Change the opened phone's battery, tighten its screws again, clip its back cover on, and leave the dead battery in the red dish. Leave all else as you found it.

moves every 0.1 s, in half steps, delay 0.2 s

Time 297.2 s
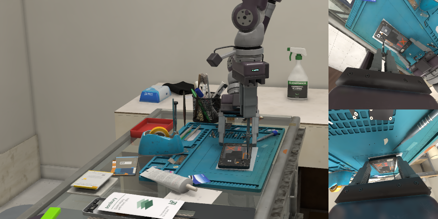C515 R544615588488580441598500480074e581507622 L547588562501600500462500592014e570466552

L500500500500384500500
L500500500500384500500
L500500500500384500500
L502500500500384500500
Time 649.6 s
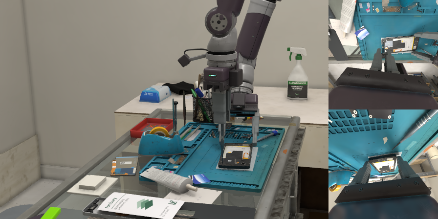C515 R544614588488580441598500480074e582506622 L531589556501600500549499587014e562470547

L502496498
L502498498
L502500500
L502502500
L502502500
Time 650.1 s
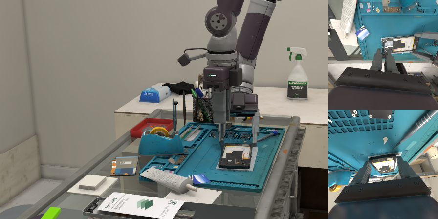C515 R544614588488580441598500480074e582506622 L531589556501600500549499587014e562470547

L502502500
hold
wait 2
L502500500500508500500
L502500500500546500500
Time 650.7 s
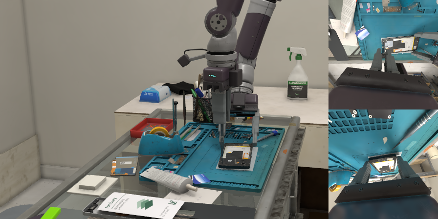C515 R544614587488580441598500480074e582506622 L531589556501600500549499587014e561470547

L502500500500588502500
L502500500500610502500
L502500500500616500500
L500502500500616500500
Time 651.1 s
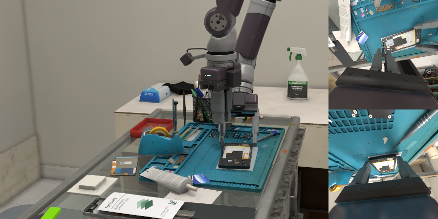C515 R544614587488580441598500480074e582506622 L531589556501600500581499559014e562470547

L502502500500616500500
L502500500500616500500
L502500500500614500500
L502500500500616500500
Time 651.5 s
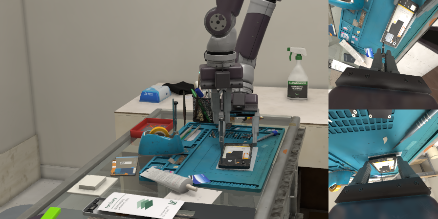C515 R544614587488580441598500480074e582506622 L530589556501600500598499480014e562470547

L502500500500616500500
L502500500500616500500
L502502500500616500500
L502502500500616502500
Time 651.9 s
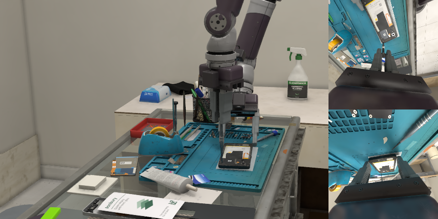C515 R544614587488580441598500480074e582506622 L530589556501600500551500414014e561470547

L502500500500616502500
L502500500500616500500
L502500500498616500500
L502502500498616502500
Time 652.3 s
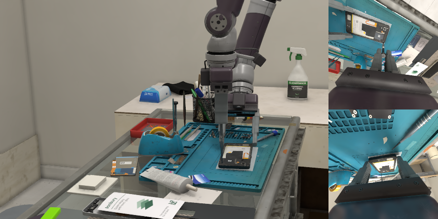C515 R544614588488580441598500480074e582506622 L530589556501600501470501405014e562470547

L502500500500616502500
L502500498500614500500
L502500498500614500500
L502500500500614500500
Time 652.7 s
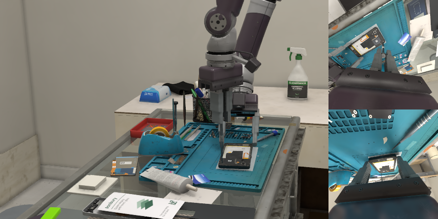C515 R544614588488580441598500480074e582506622 L530589556501600500409501459014e562470547

L502500500500616502500
L502500500500616502500
L502500498500616502500
L502500498500616500500
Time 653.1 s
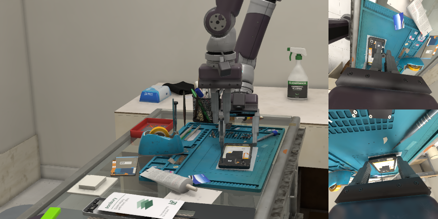C515 R544614588488580441598500480074e582506622 L531589556501600500408501539014e562470547

L502500498500606500500
L502496500500568502500
L502492500500520502500
L502492500500458500500
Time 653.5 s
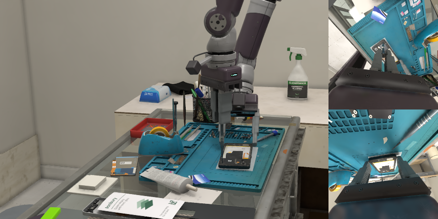C515 R544614587488580441598500480074e582506622 L530589556501600500462500593014e562470547

L502496500500410500500
L502498500498390500500
L502498502498386500500
L502498502500386500500
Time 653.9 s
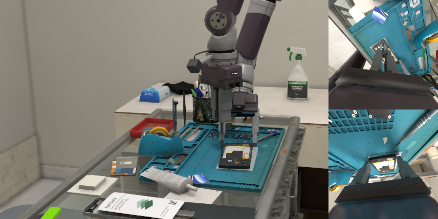C515 R544614587488580441598500480074e582506622 L530588556500600500431500572014e562470547

L502498500500386500500
L502498500500386500500
L502498500500386500500
L502498500500384500500
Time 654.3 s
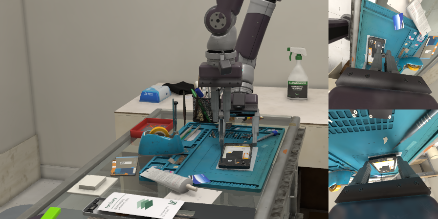C515 R544614587488580441598500480074e582506622 L530588556501600500400501498014e562470547

L502498500500384500500
L502498500500384500500
L502498500500386500500
L502498500500384500500
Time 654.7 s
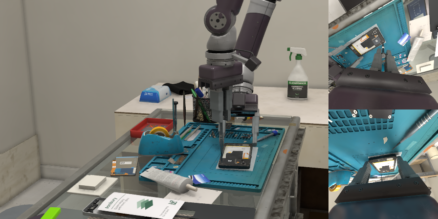C515 R544614587488580441598500480074e582506622 L530588556501600500434501425014e562470547

L502498500500384500500
L502498500500384500500
L502498500500386500500
L504498500500386500500
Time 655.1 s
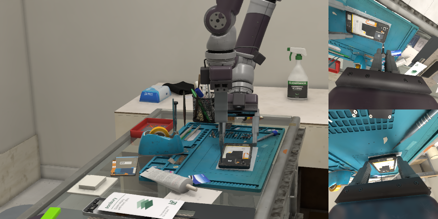C515 R544614587488580441598500480074e582506622 L530588556501600500512500401014e562470547

L504498500500384500500
L502498500500384500500
L502498500498386500500
L502498500498386500500
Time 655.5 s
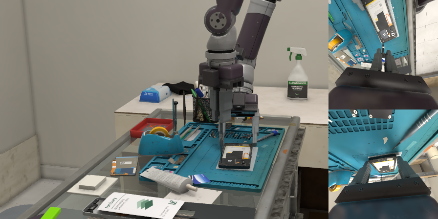C515 R544614587488580441598500480074e582506622 L530588556501600500582500442014e562470547

L504498500500384502500
L504498500500384502500
L504498500500386500500
L502498500500386500500
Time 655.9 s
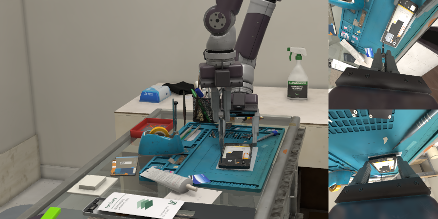C515 R544614588488580441598500480074e582506622 L530588556500600500595500532014e562470547

L502500500500392500500
L502500500498432500500
L502500500498472500500
hold
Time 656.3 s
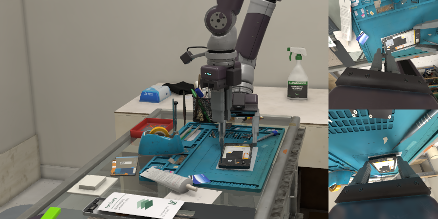C515 R544614587488580441598500480074e582506622 L530589556501600500554499584014e562470547

hold
hold
L504500502
hold
L504502502
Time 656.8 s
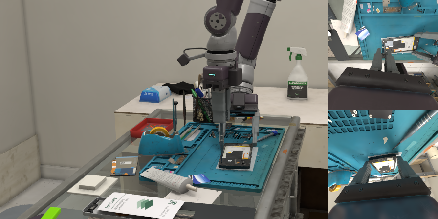C515 R544614587488580441598500480074e582506622 L530589556501600500550500587014e562470548

L504502502
hold
hold
L502500500
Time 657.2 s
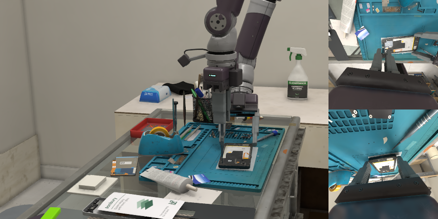C515 R544614588488580441598500480074e582506622 L531589556501600500550500587014e562470548

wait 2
L502502500
L502502500502506500500
L502502500502540500500
L504502500500580500500
L504502500500600500500
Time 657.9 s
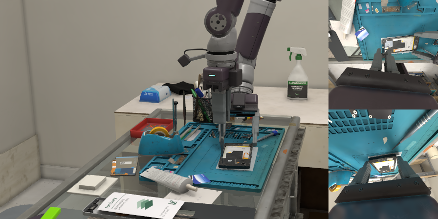C515 R544614588488580441598500480074e582506622 L531589556501600500565499576014e562470548

L502502498500604500500
L502502498500604500500
L502502498500606500500
L502502500500606500500
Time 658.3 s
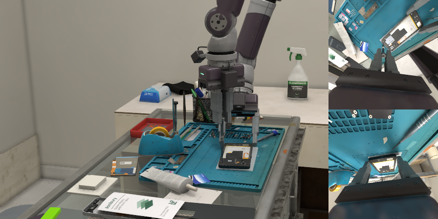C515 R544614588488580441598500480074e582506622 L531589556501600500598499521014e562470548

L502502500500604500500
L502502500500604500500
L502502500500604500500
L502502500500604500500
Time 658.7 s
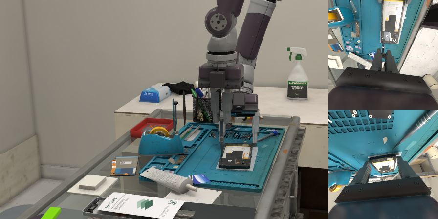C515 R544614588488580441598500480074e582506622 L531589556501600500586499448014e562470548

L500502500500604500500
L500502500502606500500
L502502500502606500500
L502502500500604500500
